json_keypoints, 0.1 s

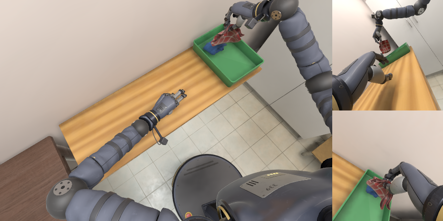R 691 -191 207, 18 6 -98, 94 29 19, 0, tips 15 39 124, 23 54 125, 6 53 125, -10 43 56, -22 42 51. L 494 96 47, 32 -63 -71, -32 64 -70, 41, tips 14 -36 125, 21 -90 125, 4 -93 125, -10 -40 66, -21 -39 59. Base. Camera 228 238 751, 33 -10 -94, -32 -95 -1
{"right": {"points": [669.4, -197.7, 324.7, 681.8, -193.9, 205.0, 700.6, -188.2, 208.8], "thumb": [15.2, 39.2, 123.7], "index": [23.2, 53.8, 125.4], "middle": [5.9, 52.6, 124.6], "ring": [-10.5, 43.0, 56.2], "little": [-21.9, 42.0, 51.2]}, "left": {"points": [455.9, 171.5, 132.2, 484.4, 115.5, 25.5, 503.6, 76.7, 68.4], "thumb": [14.1, -35.9, 124.5], "index": [20.9, -90.3, 125.3], "middle": [3.9, -93.5, 125.0], "ring": [-9.5, -39.7, 66.3], "little": [-21.4, -38.5, 59.1]}, "base": [0.0, 0.0, 0.000]}

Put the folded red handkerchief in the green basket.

{"right": {"points": [694.7, -220.5, 324.7, 705.6, -216.8, 204.8, 724.4, -211.1, 208.4], "thumb": [18.5, 63.1, 112.8], "index": [20.9, 41.2, 119.5], "middle": [5.5, 42.6, 118.6], "ring": [-10.7, 43.2, 56.0], "little": [-21.4, 42.1, 51.1]}, "left": {"points": [455.9, 171.7, 132.1, 484.3, 115.8, 25.2, 503.7, 76.7, 68.5], "thumb": [13.9, -35.9, 124.6], "index": [20.7, -89.6, 125.5], "ring": [-9.6, -39.7, 66.4], "little": [-21.0, -38.7, 58.6]}}
